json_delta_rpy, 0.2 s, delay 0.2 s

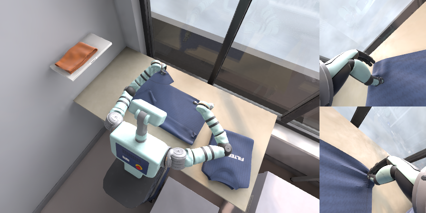R 607 -271 28, 4 -2 -100, 89 -46 4, 0, tips 14 39 102, 18 45 104, 4 45 104. L 774 215 25, 4 0 -100, -100 -5 -4, 48, tips 13 -9 104, 18 -69 105, 4 -70 105. Base. Camera -29 -250 1151, 38 25 -89, 50 -87 -3

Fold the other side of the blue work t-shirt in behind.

{"left": {"position": {"x": -0.6, "y": 0.8, "z": -1.3}}}
